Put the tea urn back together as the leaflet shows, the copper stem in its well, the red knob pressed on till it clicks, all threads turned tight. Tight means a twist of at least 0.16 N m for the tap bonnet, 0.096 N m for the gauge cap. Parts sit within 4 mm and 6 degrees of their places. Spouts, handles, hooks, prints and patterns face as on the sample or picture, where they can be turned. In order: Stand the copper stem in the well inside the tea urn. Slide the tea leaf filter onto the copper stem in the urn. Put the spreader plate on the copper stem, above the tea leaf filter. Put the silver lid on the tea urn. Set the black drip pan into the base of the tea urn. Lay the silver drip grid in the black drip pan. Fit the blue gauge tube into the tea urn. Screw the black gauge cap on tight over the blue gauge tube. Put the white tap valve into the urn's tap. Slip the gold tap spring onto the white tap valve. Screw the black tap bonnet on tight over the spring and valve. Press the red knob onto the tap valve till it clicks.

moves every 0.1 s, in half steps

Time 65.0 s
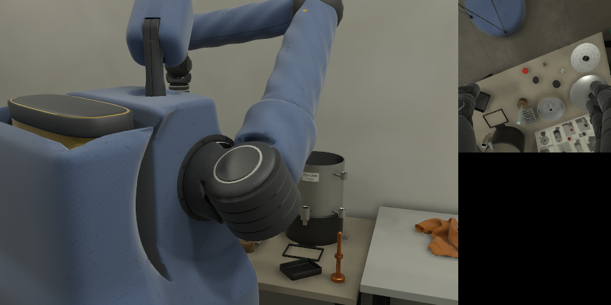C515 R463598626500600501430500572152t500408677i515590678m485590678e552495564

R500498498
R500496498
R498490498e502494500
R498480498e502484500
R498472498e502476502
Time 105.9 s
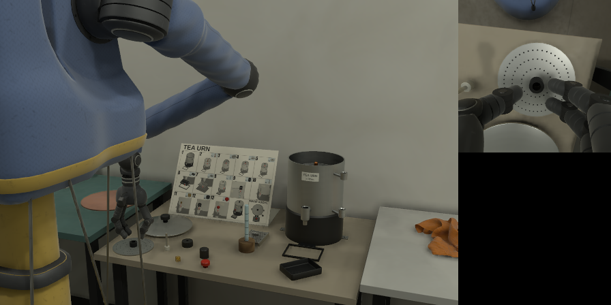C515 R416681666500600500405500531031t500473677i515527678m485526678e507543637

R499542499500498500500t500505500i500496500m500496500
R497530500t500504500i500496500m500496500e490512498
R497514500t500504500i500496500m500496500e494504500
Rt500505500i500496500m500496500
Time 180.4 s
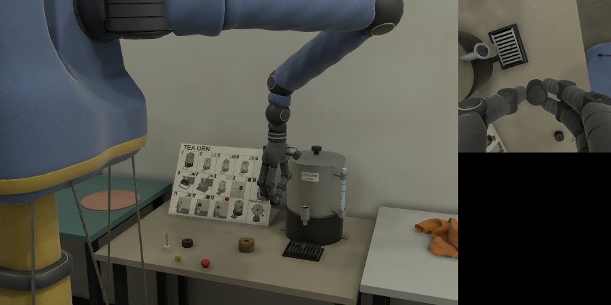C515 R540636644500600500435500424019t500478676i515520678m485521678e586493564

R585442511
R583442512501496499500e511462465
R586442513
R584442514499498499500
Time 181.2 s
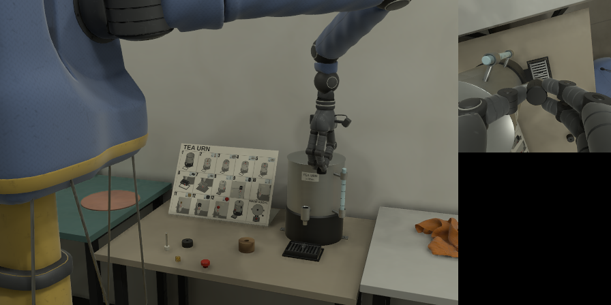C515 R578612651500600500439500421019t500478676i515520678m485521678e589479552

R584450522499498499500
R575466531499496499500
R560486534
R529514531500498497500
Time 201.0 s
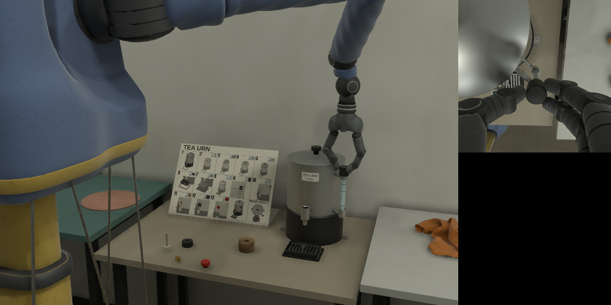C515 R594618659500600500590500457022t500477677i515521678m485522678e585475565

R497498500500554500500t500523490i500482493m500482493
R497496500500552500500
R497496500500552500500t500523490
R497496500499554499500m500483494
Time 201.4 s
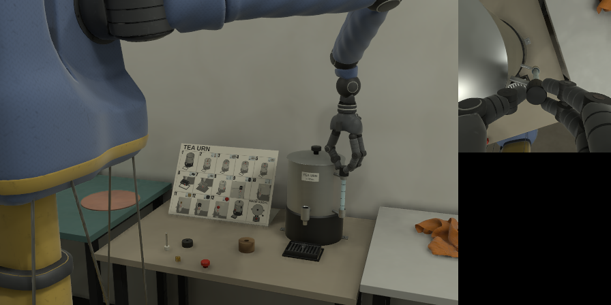C515 R595618660500600500566500425019t500478676i515519677m485520678e586481562

R497496500499554499500
R499496499501552499500
R499496499501552499500
R497496497500554500500
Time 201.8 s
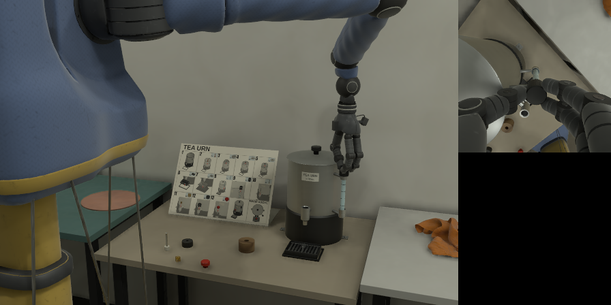C515 R595618660501600500531500405019t500478676i515519677m485521678e587484561

R497496497500554500500
R499496499500552500500
R497496497500542500500
R496496498500500500500
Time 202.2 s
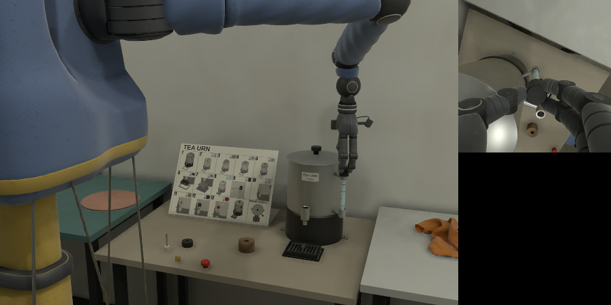C515 R595618660500600500496500400018t500478676i515519677m485520678e588488559

hold
hold
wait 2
Rt500521491i500485495m500484494
R497496500500502500500t500510497i500493498m500492498
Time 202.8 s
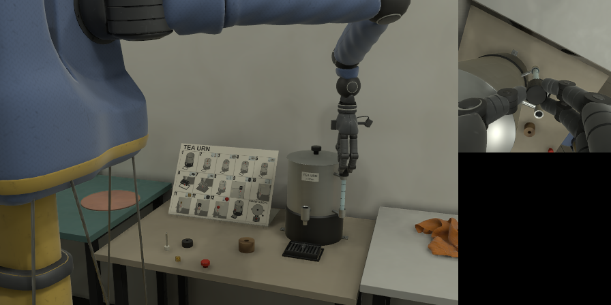C515 R595618660500600500503500400018t500478676i515519678m485520678e587487560

R497498500500504500500t500499500i500501500m500500501
R497498500500504500500t500498500i500501500m500501500
R497498500500504500500t500497500i500503500m500502500
R497496500t500497500i500504500m500503499
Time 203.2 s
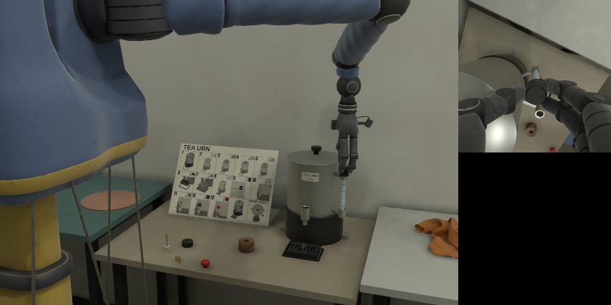C515 R595618660500600500500500400024t500475676i515521678m485522678e587488560

R497490500
R497468497500502500500t500499500m500503500
R495446491500504500500m500502500
R484430480499512499500i500501500
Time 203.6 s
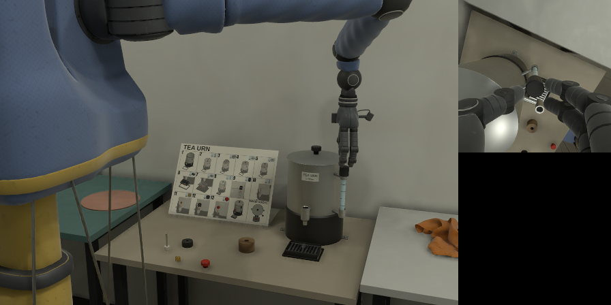C515 R595611659500600500498500400028t500474676i515524678m485525678e588485558

R470428471499518499500t500499500i500502500
R439458473497522500500e505484479
R410498480497522500500e500502500
R396522488497522500500
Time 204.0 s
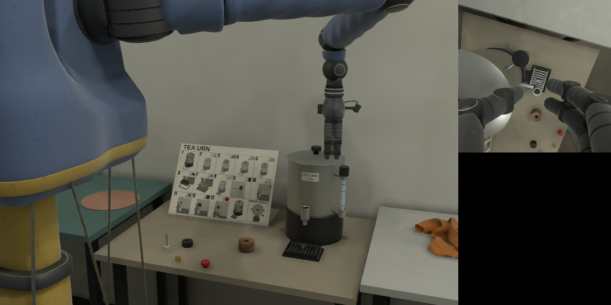C515 R583604654501600500484500401030t500473676i515526678m485525678e589481553

R397530493497522503500
R398534494497522503500
R397536493499522501500
R400538493499522501500e492528532
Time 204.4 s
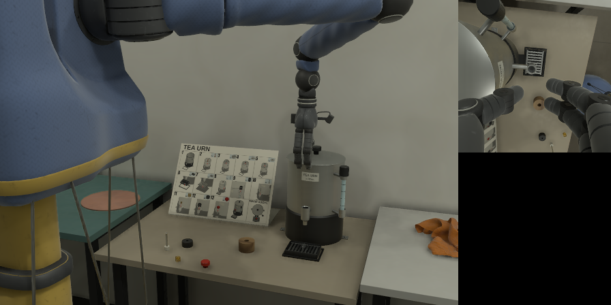C515 R559613652500600498465498406030t500473676i515526678m485525678e588487557

R398538494499524501500
R398538497499522501500
R400542495497522500500
R401538497497522500500e482534548
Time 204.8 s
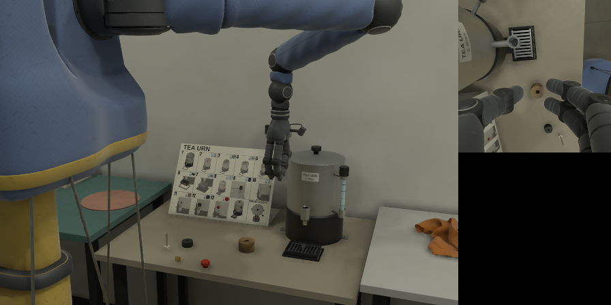C515 R538622652500600496450497414030t500473676i515526678m485525678e585494566

R400538498499522501500e482530545
R400536498499522501500
R402534498499522501500
R400538498499522501500
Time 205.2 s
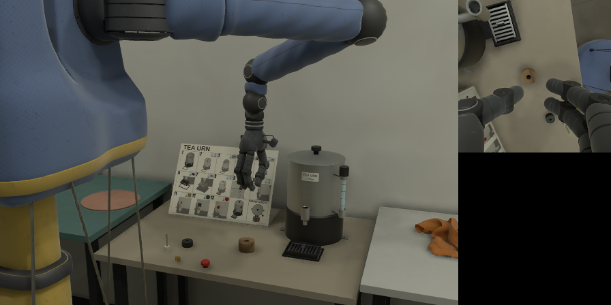C515 R517631652499600496436496423030t500473676i515526678m485525678e580501577

R398540500499522501500
R399538504499522501500
R402540504499524499500e460546557
R401540503499524499500e457544557
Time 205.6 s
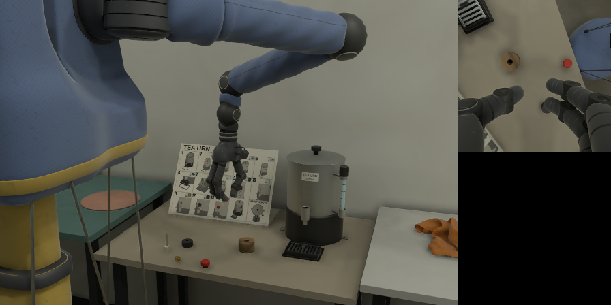C515 R495640652498600495423495436030t500473676i515526678m485525678e572511590

R399538504499522501500e454546554
R399538504499522501500e453548552
R401540503499522501500
R402540504500522500500
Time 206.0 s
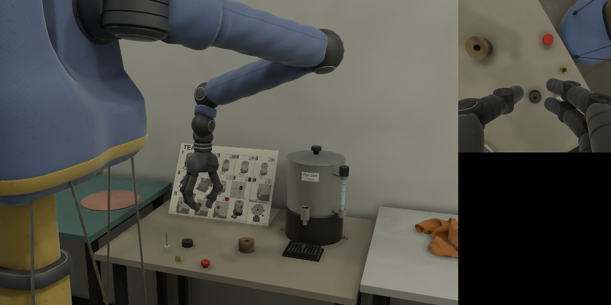C515 R474649653496600494414494450030t500473676i515526678m485525678e561521603

R402540507500522500500
R401542508500522500500
R405542510499522501500e436550543
R410546513499522501500
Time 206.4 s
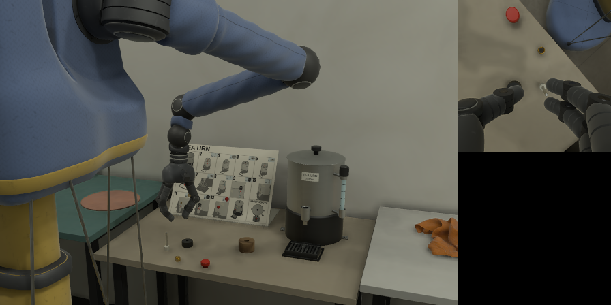C515 R453659656495600493407493465030t500473676i515526678m485525678e547533613

R422548519500520500500
R451546524500516500500
R481538526500512500500
R498522518500508500500
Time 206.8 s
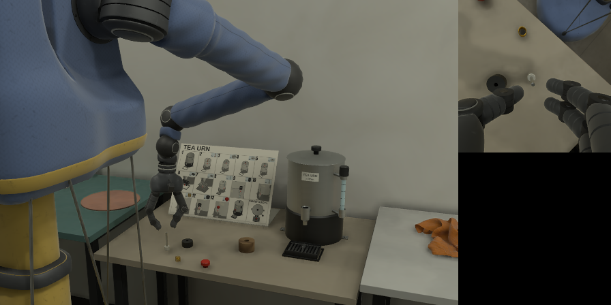C515 R445669661495600493403493476030t500473676i515526678m485525678e537542618

hold
hold
hold
R497512500t500504500i500496500m500496500
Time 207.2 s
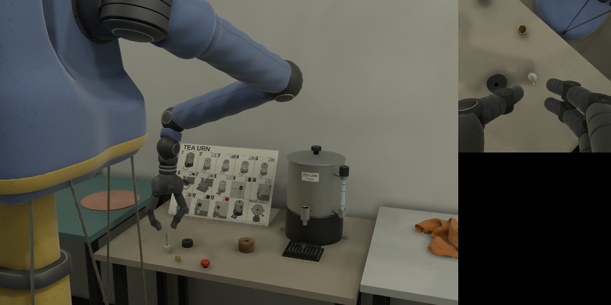C515 R445669661494600493403493476030t500473676i515526678m485525678e537543618

R497528500m500495500
R497534500t500504500i500496500
R497530500t500504500i500495500m500495500
R499522499t500504500m500495500
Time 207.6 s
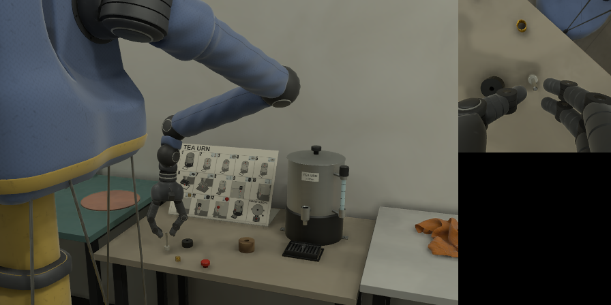C515 R445677661494600493403493476020t500478676i515521678m485520678e535547618

R499512499t500504500i500496500
R497504500t500504500i500495500m500495500
Rt500504500m500495500
Rt500504500i500495500m500495500
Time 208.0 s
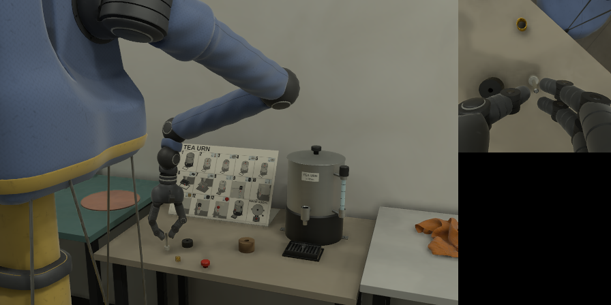C515 R445678661494600493403493476011t500482676i515516678m485515678e534548617

Rt500504500i500495500m500495500
Rt500504500i500495500m500495500
Rt500504500i500495500m500495500
Rt500504500i500495500m500496500
